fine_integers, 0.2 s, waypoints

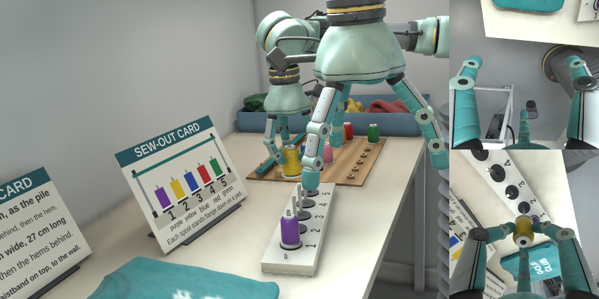R 537 -94 195, 0 0 -100, 3 100 0, 32, tips 0 -25 146, 20 11 146, -20 11 146. L 554 320 321, 0 0 -100, 0 -100 0, 142, tips 0 82 147, 71 -41 147, -71 -41 147. Camera 753 822 506, -9 -95 -29, -99 12 -11
53700,-9443,19490,-549,-31368,31,3176,0,-2515,14614,2038,1102,14614,-2036,1138,14583,55394,32014,32097,31397,17,-24,14210,0,8201,14657,7109,-4105,14653,-7108,-4106,14653

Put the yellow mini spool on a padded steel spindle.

53638,-9466,15859,-551,-31371,27,1707,0,-1710,14314,1066,497,14171,-1064,636,14168,55412,31992,32091,31408,38,-33,14210,0,8201,14656,7109,-4105,14653,-7108,-4106,14653
